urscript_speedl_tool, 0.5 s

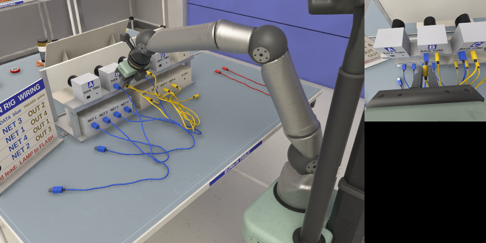R -214 552 1109, -46 79 40, 65 0 76, 13. Base. Camera 752, -1 54 84, 100 2 0

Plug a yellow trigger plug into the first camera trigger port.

speedl(in_tool([0.000, -0.135, 0.061, -0.03, 0.00, 0.04]), a=5)
rq_move(255)
set_base([0.000, 0.000, 0.000])
